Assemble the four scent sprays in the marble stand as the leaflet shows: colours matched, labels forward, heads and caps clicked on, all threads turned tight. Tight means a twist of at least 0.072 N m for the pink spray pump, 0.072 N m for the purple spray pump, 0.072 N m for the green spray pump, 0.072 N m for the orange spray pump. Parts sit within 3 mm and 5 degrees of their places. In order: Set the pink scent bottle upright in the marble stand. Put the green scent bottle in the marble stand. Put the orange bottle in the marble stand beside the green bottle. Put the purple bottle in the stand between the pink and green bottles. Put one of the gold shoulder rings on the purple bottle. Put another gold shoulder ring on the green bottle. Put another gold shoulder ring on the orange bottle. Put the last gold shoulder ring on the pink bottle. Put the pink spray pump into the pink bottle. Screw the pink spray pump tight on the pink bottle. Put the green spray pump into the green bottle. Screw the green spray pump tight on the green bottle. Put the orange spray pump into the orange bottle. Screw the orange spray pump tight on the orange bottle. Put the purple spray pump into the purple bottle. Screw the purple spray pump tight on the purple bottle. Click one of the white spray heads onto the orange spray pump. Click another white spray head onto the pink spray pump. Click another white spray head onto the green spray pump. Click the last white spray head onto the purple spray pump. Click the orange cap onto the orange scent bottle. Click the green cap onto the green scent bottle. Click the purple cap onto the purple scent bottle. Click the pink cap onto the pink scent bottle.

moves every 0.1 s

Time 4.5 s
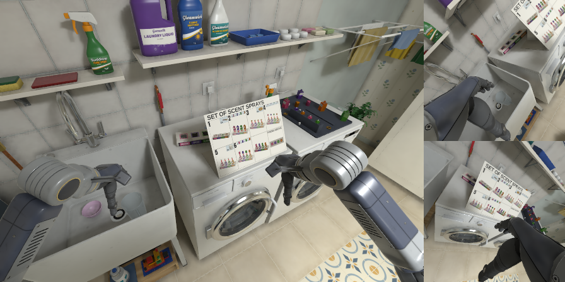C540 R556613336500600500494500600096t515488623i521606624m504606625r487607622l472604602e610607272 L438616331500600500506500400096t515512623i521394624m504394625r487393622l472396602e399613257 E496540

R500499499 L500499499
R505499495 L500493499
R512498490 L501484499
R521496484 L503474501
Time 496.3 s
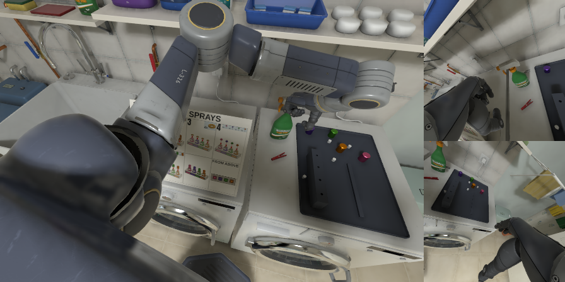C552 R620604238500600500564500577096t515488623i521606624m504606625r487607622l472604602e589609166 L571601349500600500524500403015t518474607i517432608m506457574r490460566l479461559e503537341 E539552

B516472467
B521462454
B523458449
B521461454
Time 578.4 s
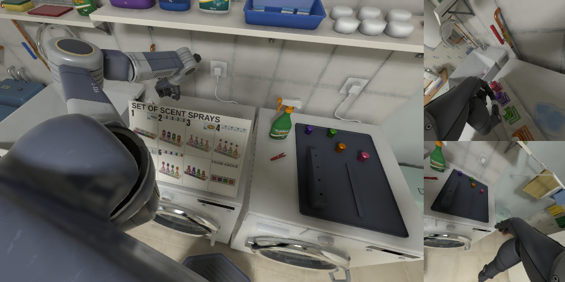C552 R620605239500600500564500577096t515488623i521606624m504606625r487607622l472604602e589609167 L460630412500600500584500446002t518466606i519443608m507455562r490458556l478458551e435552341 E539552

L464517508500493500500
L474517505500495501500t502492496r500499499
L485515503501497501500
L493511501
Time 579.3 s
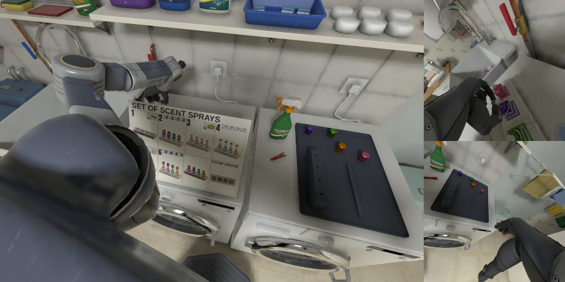C552 R620605239500600500564500577096t515488623i521606624m504606625r487607622l472604602e589609167 L448639416500600500589500454002t518466606i519443608m507455562r490457556l478458551e434559340 E539552

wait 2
L501499498
hold
L500499498
hold
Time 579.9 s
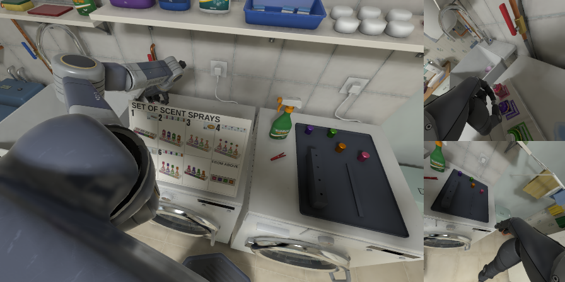C552 R620605239500600500564500577096t515488623i521606624m504606625r487607622l472604602e589609167 L448639415500600500589500454002t518466606i519443608m507455562r490457556l478458551e434559340 E539552

hold
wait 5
L500502499
L500505499
L500506498
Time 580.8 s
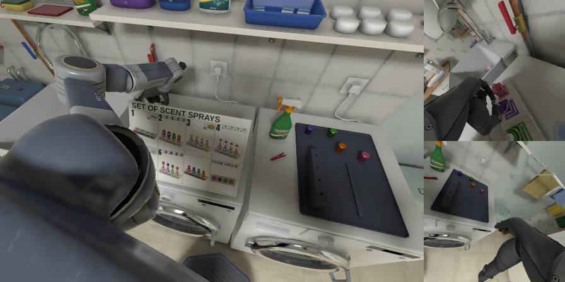C552 R620605239500600500564500577096t515488623i521606624m504606625r487607622l472604602e589609167 L448641415500600500589500454002t518466606i519443608m507455562r490457556l478458551e434560340 E539552

L499506499
L499505499
L500505499
L500504498e503500502
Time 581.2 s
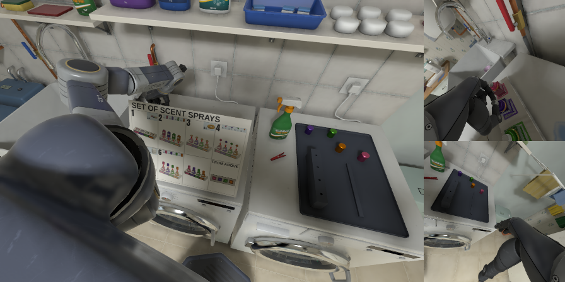C552 R620605239500600500564500577096t515488623i521606624m504606625r487607622l472604602e589609167 L448644415500600500589500454002t518466606i519443608m507455562r490457556l478458551e434561341 E539552

L500504498
L500504499
L500504499
hold
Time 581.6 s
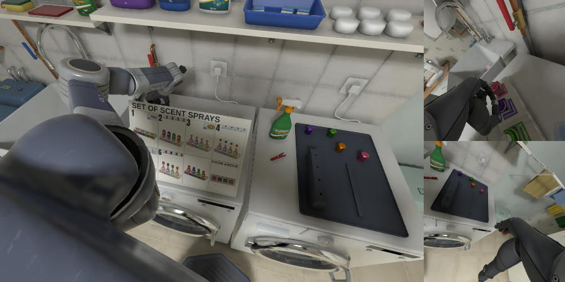C552 R620605239500600500564500577096t515488623i521606624m504606625r487607622l472604602e589609167 L448644416500600500589500454002t518466606i519443608m507455562r490457556l478458551e435561341 E539552

hold
L500502499
L500500499
L500498499
L500497499
hold
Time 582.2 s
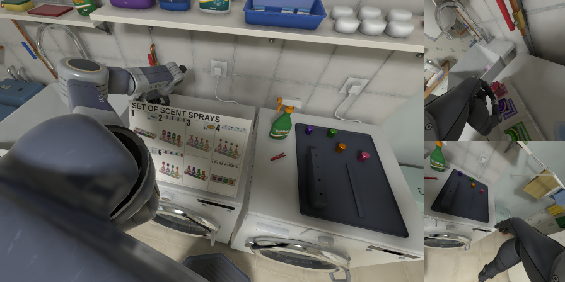C552 R620605239500600500564500577096t515488623i521606624m504606625r487607622l472604602e589609167 L448644415500600500589500454002t519466606i519443608m507455562r490457556l478458551e435561341 E539552

L500499498
L500501498
L500503498
L500504498
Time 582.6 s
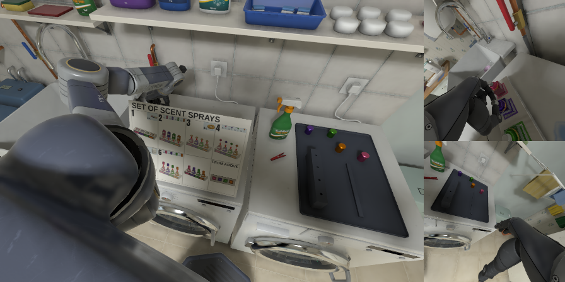C552 R620605239500600500564500577096t515488623i521606624m504606625r487607622l472604602e589609167 L448644415500600500589500454002t519466606i519443608m507455562r490457556l478458551e434561341 E539552

L500504499
hold
hold
L500504498t502490496i502511493
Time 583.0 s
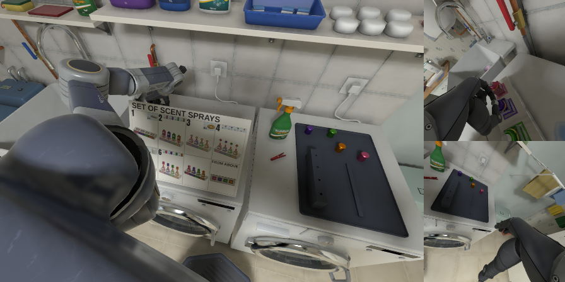C552 R620605239500600500564500577096t515488623i521606624m504606625r487607622l472604602e589609167 L448644416500600501589501454002t519466606i519443608m507455562r490457556l478458551e435562341 E539552

Lt502486494i502514491
L500505499t502486493i501515490
L501506499i498515490
L500507498t503486493
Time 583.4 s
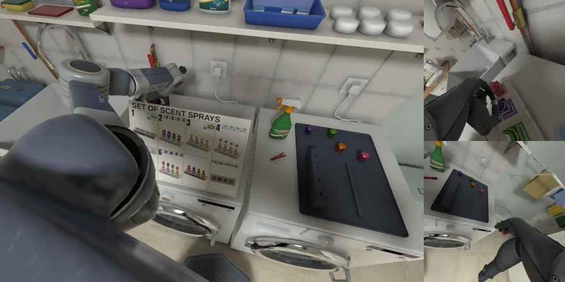C552 R620605239500600500564500577096t515488623i521606624m504606625r487607622l472604602e589609167 L448645416500600501589501454002t518466606i519443607m507455562r490457556l478458551e435562341 E539552

L500507498i503514491
L500508498
L500508498
hold
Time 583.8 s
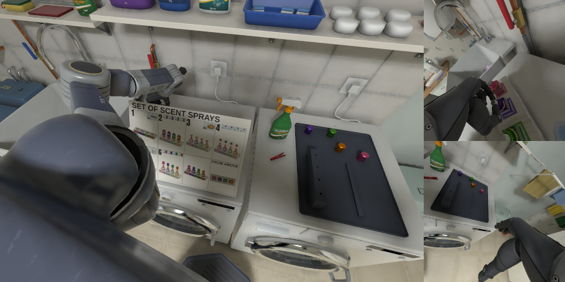C552 R620605239500600500564500577096t515488623i521606624m504606625r487607622l472604602e589609167 L448646416500600501589501454002t519466606i519443607m507455562r490457556l478458551e435563341 E539552

hold
L500505498
hold
Lt501489495i502511494
L500502498t501496498i501504498
L500500498t500501500i500499500
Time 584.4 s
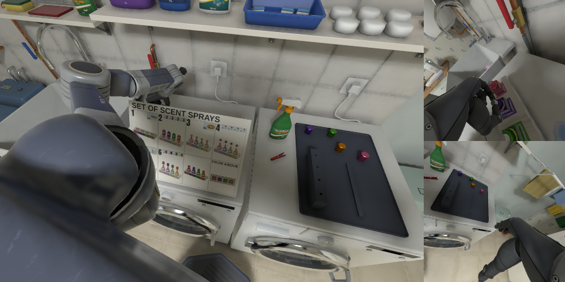C552 R620605239500600500564500577096t515488623i521606624m504606625r487607622l472604602e589609167 L448646415500600501589500454002t519466606i518443607m507455562r490457556l478458551e435563341 E539552

Lt500503501i500498500
L499498498t500504501i500497500
L500492498t500505500i500496500
L501485499t499505501i499493500m500501505r500502504l500501504
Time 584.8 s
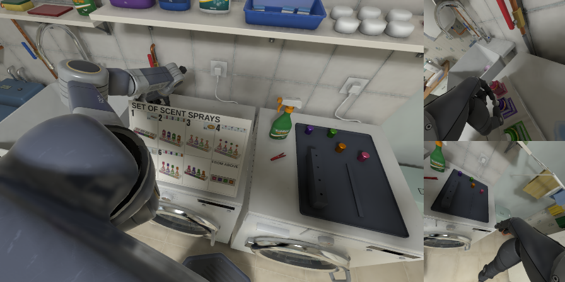C552 R620605239500600500564500577096t515488623i521606624m504606625r487607622l472604602e589609166 L448644415500600500589500454009t519471606i518439607m507455563r490457556l478458551e434562340 E539552

L507478498500502500500t499503500m500502507r500501503l500501503e499485501
L516473496500504500500m500501508r500502507l501502506e501482501
L531473493500506500500t499500500m500500506r500501504l500500503e506482503
L544477491500509500500m500500505l500500503e510486505
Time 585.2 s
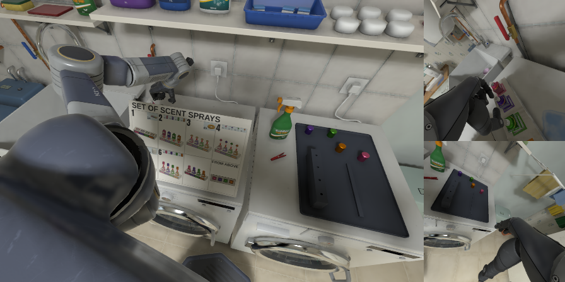C552 R620604239500600500564500577096t515488623i521606624m504606625r487607622l472604602e589609167 L458633413500600500585500448013t518473606i517434607m507456572r490460562l478460556e435554341 E539552

L550481490500511500500r500500502l500500502e514488507
L552485490500511500500e517491508
L553488490500511500500r500500502e520495509
L553490489499512500500r500500502l500500501e523497510
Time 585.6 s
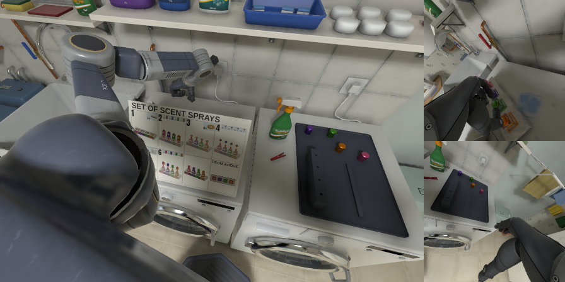C552 R620605239500600500564500577096t515488623i521606624m504606625r487607622l472604602e589609167 L481627409500600500575500434013t518473607i517434607m507457574r490460564l478460558e442551344 E539552

L553492487499512500500e524496509
L552492485500512499500e523497508
L552492482500512499500r500500501l501501501e523497507
L551493479500512500500e526497507
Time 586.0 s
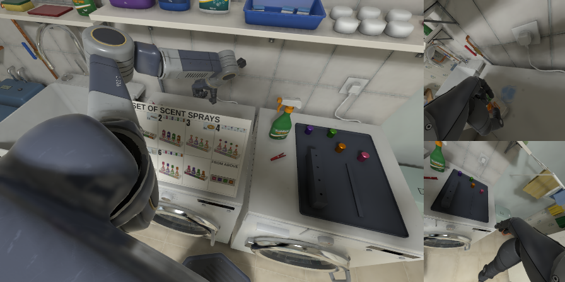C552 R620605238500600500564500577096t515488623i521606624m504606625r487607622l472604602e589609167 L504624402500600500562500421013t518473607i517434607m507457574r490460566l479461559e452549347 E539552

L549494476500513500500e526497506
L547494474500513500500e523496504
L546493471500513500500e525499504
L545493468500513499500e524499503
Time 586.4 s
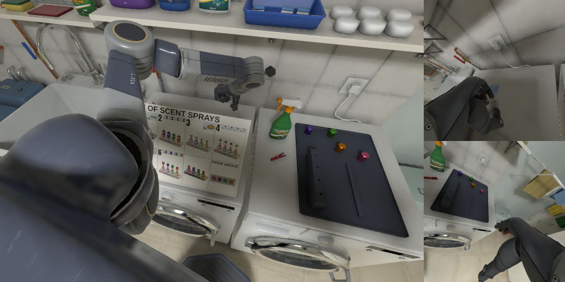C552 R620605238500600500564500577096t515488623i521606624m504606625r487607622l472604602e588609167 L525622390499600500545500411013t518473607i517434607m507457574r490460566l479461560e462548349 E539552

L543494467500513499500e525498502
L542495466500513500500e527498501
L542495464500513500500e529498500
L541495462500513500500e529498499
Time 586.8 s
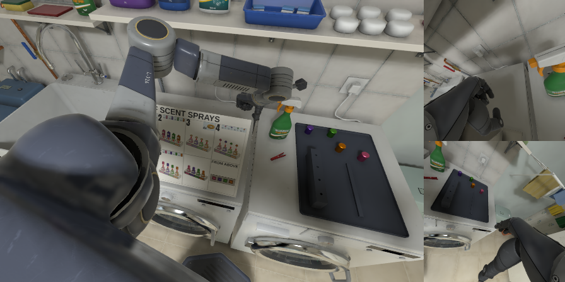C552 R620605239500600500564500577096t515488623i521606624m504606625r487607622l472604602e589609167 L544619375500600500526500404013t518473607i517434607m507457574r490460566l479461560e474546350 E539552

L539494462500513500500e529500498
L538495461499513500500e529501497
L537495461499513499500e530499495
L536495461500513499500
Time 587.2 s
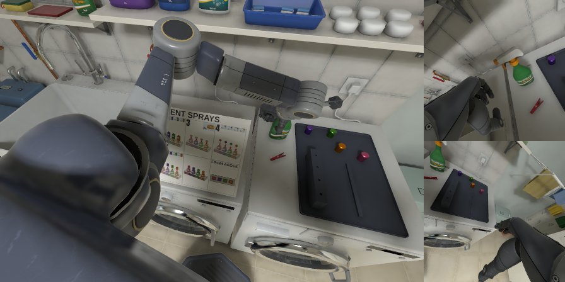C552 R620605238500600500564500577096t515488623i521606624m504606625r487607622l472604602e588609167 L561617358500600500507500400013t518473607i517434607m507457574r490460566l479461560e487546348 E539552

L532495464500511500500
L526497469500510500500
L519498476500508500500e518499494
L513498483500505499500
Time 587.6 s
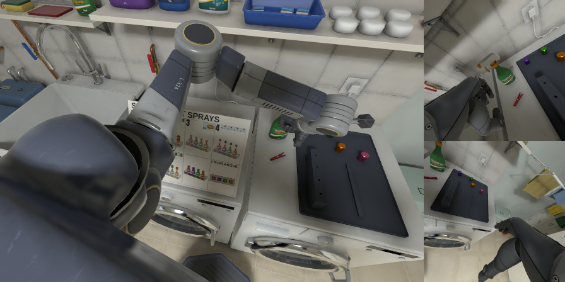C552 R620605239500600500564500577096t515488623i521606624m504606625r487607622l472604602e588609167 L572616345499600500493500400013t518473607i517434607m507457574r490460566l479461560e497547345 E539552

L506498491500502499500
L501499497
hold
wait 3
L498500500
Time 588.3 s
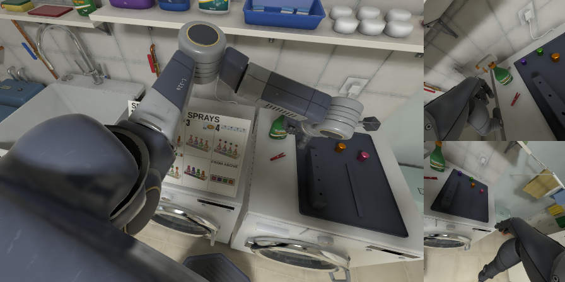C552 R620605239500600500564500577096t515488623i521606624m504606625r487607622l472604602e588609167 L573616344500600500492500400013t518473607i517434607m507457574r490460566l479461560e499547344 E539552

L497500501
hold
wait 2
Lt500500501i500499503m500500501
Lt500506508i499491511m499499511
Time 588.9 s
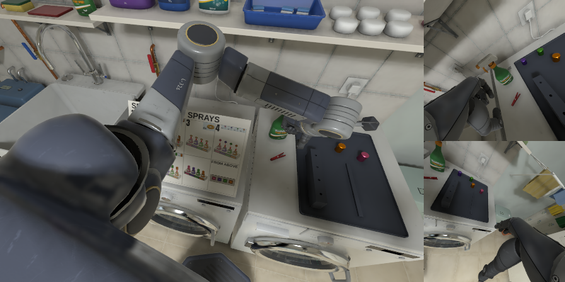C552 R620605239500600500564500577096t515488623i521606624m504606625r487607622l472604602e588609167 L573616344500600500492500400013t518473607i517433608m507457574r490460566l479461560e499547345 E539552

Lt500520516i500476517m498489532
Lt499531516i503467513m499461547
Lt498530508i506473505m501441537
Lt498520501i506486500m502455518
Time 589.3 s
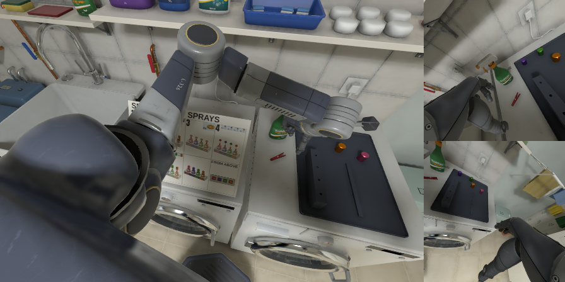C552 R620605239500600500564500577096t515488623i521606624m504606625r487607622l472604602e588609167 L573616344500600500492500400077t517503625i520399625m505422623r490460566l479461560e499547345 E539552

Lt498510498i504495499m501475502
Lt499504499m500489500
hold
hold
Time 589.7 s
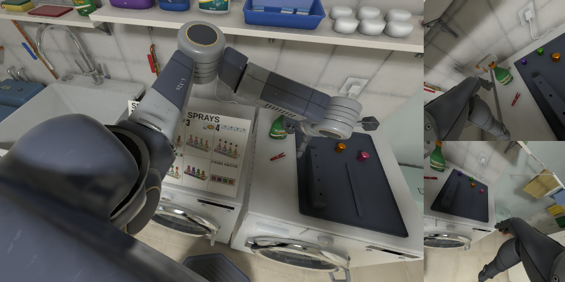C552 R620605239500600500564500577096t515488623i521606624m504606625r487607622l472604602e588609167 L573616344500600500492500400096t515512623i523396625m506394626r490460566l479461560e499547345 E539552

B501498500
B505490500
B510479501
B515468501
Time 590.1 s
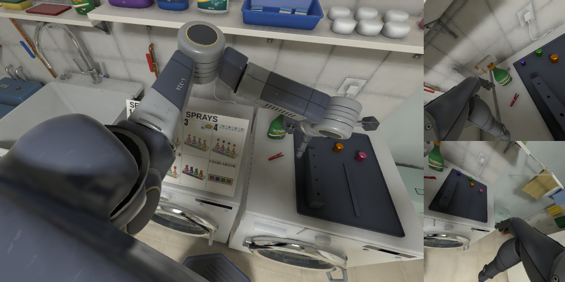C552 R621604238501600500564500577096t515488623i521606624m504606625r487607622l472604602e591609166 L574616344501600500492500400096t515512623i523396625m506393626r490460566l479461560e502547344 E539552

B519459501
B523452501
B525446502
B527443502
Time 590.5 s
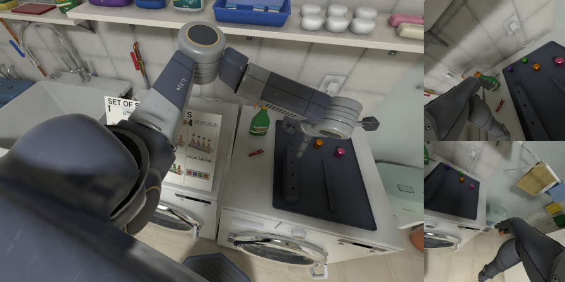C552 R620605239500600500564500577096t515488623i521606624m504606625r487607622l472604602e588609167 L573616344500600500492500400096t515512623i523396625m506393626r490460566l479461560e499547345 E539552

B527443502
B526444501
B525447501
B523453502
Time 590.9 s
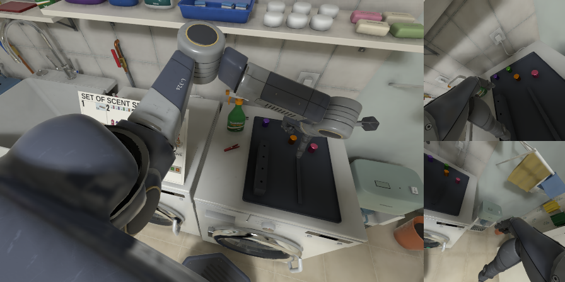C552 R620605239500600500564500577096t515488623i521606624m504606625r487607622l472604602e588609167 L572616344500600500492500400096t515512623i523396625m506393626r490460566l479461560e498547345 E539552

B519461502
B514470501
B509480500
B504491500
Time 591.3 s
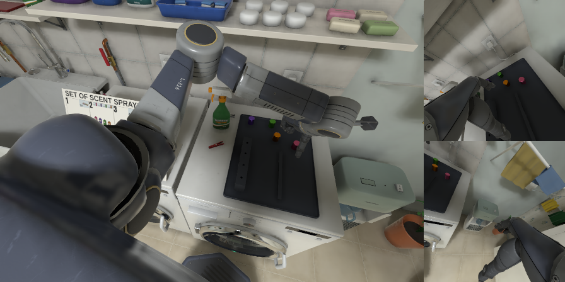C552 R619605239500600500564500577096t515488623i521606624m504606625r487607622l472604602e587609167 L572616344500600500492500400096t515512623i523396625m506393626r490460566l479461560e497546345 E539552

hold
hold
hold
hold
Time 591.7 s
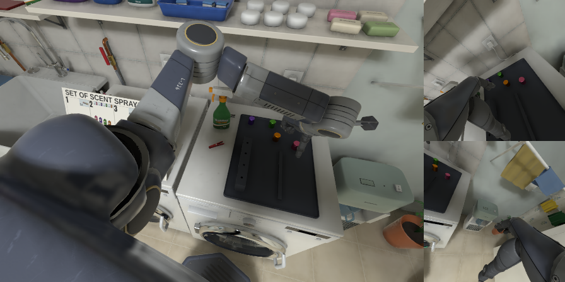C552 R620605238500600500564500577096t515488623i521606624m504606625r487607622l472604602e589609167 L573616344500600500492500400096t515512623i523396625m506393626r490460566l479461560e500547345 E539552

hold
hold
hold
hold
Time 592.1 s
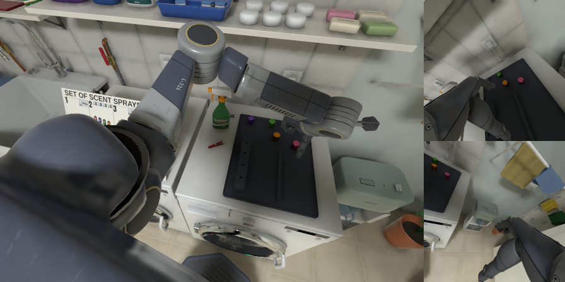C552 R620605239500600500564500577096t515488623i521606624m504606625r487607622l472604602e588609167 L573616344500600500492500400096t515512623i523396625m506393626r490460566l479461560e499547345 E539552

hold
L500504508t500498501i500502501m500503500
L502509516500501500500t500490501i500510500m500511499
L504515524t500488501i500511500m500512499
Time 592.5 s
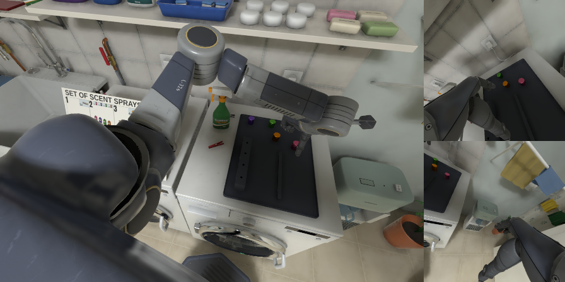C552 R620605239500600500564500577096t515488623i521606624m504606625r487607622l472604602e588609167 L573618348500600500492500400096t515510624i523401626m506398626r490460566l479461560e499548345 E539552

L505519531500501500500t500487501i500510499m500511500
L505523538500502500500i500510499m500513500e498514502
L505526542i500512500m500512500e500515501
L504528543501502499500t500497498i500513500m500512500e502520501
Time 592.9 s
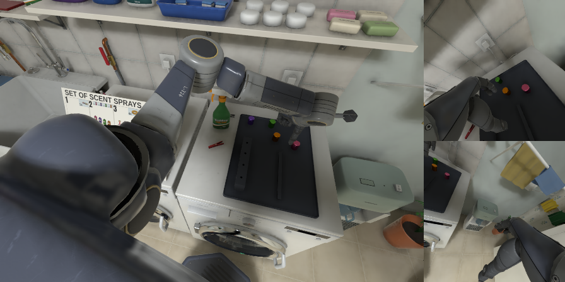C552 R620605238500600500564500577096t515488623i521606624m504606625r487607622l472604602e588609167 L576628363499600500490500401066t515496625i523416625m506414625r490460566l479461560e498554346 E539552

L504529541501502499500t500492499i500505500m500510500e504521499
L503530538500502499500t500490500i500505500m500505500e508521497
Re502500500 L503530532t500489500m500504500e508522496
L501528522501501499500t500497500i500503500
